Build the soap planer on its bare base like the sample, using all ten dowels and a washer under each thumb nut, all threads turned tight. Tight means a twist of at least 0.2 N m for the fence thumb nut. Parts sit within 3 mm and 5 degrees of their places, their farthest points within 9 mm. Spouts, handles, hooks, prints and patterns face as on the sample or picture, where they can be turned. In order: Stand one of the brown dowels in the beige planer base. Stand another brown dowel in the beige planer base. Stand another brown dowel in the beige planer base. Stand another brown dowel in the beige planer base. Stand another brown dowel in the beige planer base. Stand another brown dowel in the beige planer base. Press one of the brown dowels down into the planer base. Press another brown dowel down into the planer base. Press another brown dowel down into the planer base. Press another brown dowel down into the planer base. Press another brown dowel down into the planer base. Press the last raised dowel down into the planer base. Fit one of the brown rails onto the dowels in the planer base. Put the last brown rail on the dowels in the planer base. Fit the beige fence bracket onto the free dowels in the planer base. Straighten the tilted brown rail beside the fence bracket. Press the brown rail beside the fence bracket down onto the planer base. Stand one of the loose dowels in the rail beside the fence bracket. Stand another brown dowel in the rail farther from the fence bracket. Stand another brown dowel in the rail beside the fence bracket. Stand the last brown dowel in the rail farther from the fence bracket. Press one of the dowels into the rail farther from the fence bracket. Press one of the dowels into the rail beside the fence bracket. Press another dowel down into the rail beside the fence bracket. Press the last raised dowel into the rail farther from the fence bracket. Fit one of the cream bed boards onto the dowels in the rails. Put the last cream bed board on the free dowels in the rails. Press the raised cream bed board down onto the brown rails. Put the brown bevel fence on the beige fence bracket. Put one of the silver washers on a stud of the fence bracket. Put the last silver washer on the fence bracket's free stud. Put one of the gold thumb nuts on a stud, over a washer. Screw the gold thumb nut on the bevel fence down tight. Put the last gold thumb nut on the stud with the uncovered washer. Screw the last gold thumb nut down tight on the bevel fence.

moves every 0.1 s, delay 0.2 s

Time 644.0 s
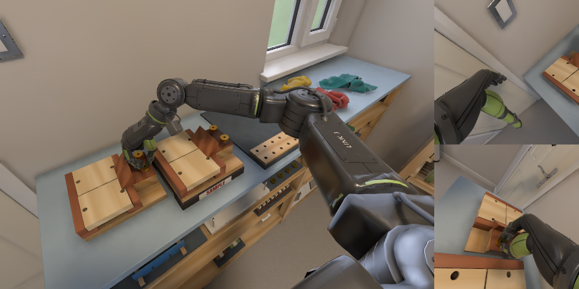C543 R449604342494600498402494482006t514536624i524557625m506557625r491540566l479539559e549558338 L376548294501600501545500411096t515512623i521394624m504394625r487393622l472396602e372539208

R503509498500537499500e507493500 Le500500501
R503509498500536499500i500501501
R502509498500537499500
R502508498500542499500t503500500i500502501m501500501
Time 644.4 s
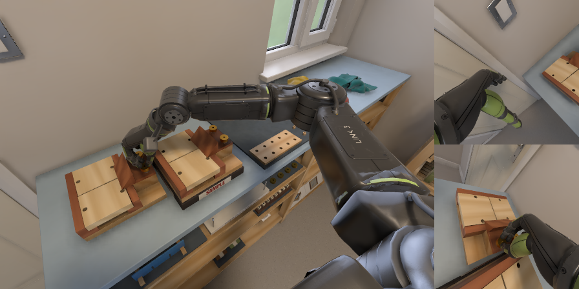C543 R449604342494600501404494528006t513536624i524557625m506558625r491540566l479539559e552554338 L376549294501600500546500411096t515512623i521394624m504394625r487393622l472396602e372539209

R502508498500546499500t503501500
R501508498500549499500
R501508498500553499500t503501500i500503501e452502495
R500508499500555500500e444502490
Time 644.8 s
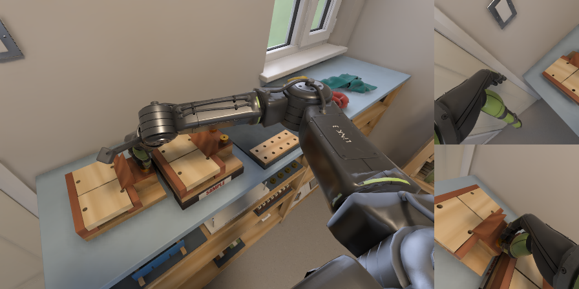C543 R449604342497600504442494581006t514536624i523556625m506557625r491540566l479539559e541554338 L376549294501600500545500411096t515512623i521394624m504394625r487393622l472396602e372539209

R500508499500556499500e444502486
R500508499499556499500t504501500i501504501e444490481 Le500500500
R499508499500556499500e447480477
R499508500501556500500t504501500i501504501e452489475
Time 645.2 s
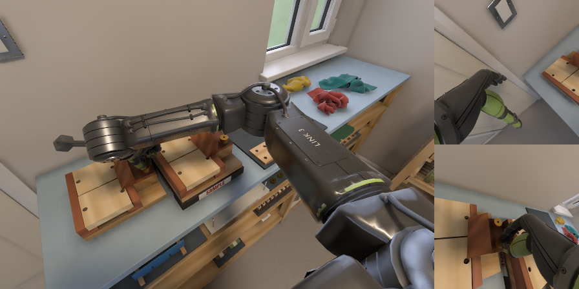C543 R449604342501600505519495598006t514536624i523556625m507557625r491540566l479539559e518552333 L376549294501600501546500411096t515512623i521394624m504394625r487393622l472396602e372539209

R499507501501554500500e457498474
R499503501501537500500i501504501e471495480
R500498501501516501500m499501500
R501497502m499500500
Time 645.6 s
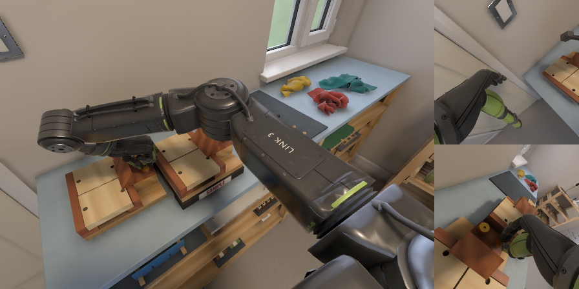C543 R449604341506600503579494561006t516537624i524558625m507558625r491540566l479539559e502547323 L376549294501600501546500411096t515512623i521394624m504394625r487393622l472396602e372539209

R501497501t500500501i500498500
Rt499500500m500499500
Rt498500500
hold
